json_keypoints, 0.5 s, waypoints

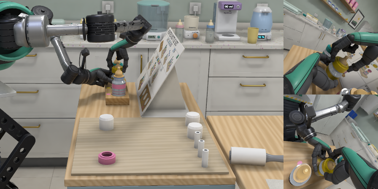R 520 -119 118, 1 1 -100, -33 94 0, 44, tips 15 18 124, 24 77 125, 6 78 125, -10 42 56, -22 42 51. L 515 -113 65, 80 -48 -36, -52 -86 -1, 49, tips 14 -13 124, 24 -77 125, 6 -77 125, -10 -43 56, -22 -41 51. Base. Camera -542 -1703 642, 57 76 -32, 80 -59 2
{"right": {"points": [518.9, -119.6, 237.6, 530.5, -149.1, 117.5, 509.0, -88.5, 117.8], "thumb": [15.2, 18.0, 124.1], "index": [24.2, 76.9, 125.5], "middle": [6.0, 77.7, 125.1], "ring": [-10.4, 41.9, 56.0], "little": [-22.0, 41.7, 50.9]}, "left": {"points": [419.3, -55.3, 108.5, 497.4, -142.5, 64.8, 533.2, -83.0, 65.2], "thumb": [14.4, -12.6, 124.4], "index": [23.7, -76.9, 125.2], "middle": [6.4, -77.2, 125.0], "ring": [-10.0, -43.3, 55.7], "little": [-21.8, -41.4, 51.0]}, "base": [0.0, 0.0, 0.000]}

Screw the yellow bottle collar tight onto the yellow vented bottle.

{"right": {"points": [517.9, -119.2, 236.1, 508.2, -141.5, 115.9, 529.2, -96.1, 116.2], "thumb": [16.1, 39.9, 120.1], "index": [22.6, 64.8, 123.2], "middle": [6.1, 67.7, 123.1], "ring": [-9.7, 41.3, 56.2], "little": [-21.4, 41.3, 51.2]}, "left": {"points": [419.3, -55.4, 108.7, 500.8, -136.9, 65.2, 529.4, -89.3, 65.0], "thumb": [15.7, -39.8, 119.4], "index": [22.1, -63.2, 123.3], "middle": [6.1, -63.3, 121.3], "ring": [-10.3, -42.8, 55.8], "little": [-21.1, -40.6, 51.8]}, "base": [-0.1, 0.1, 0.000]}
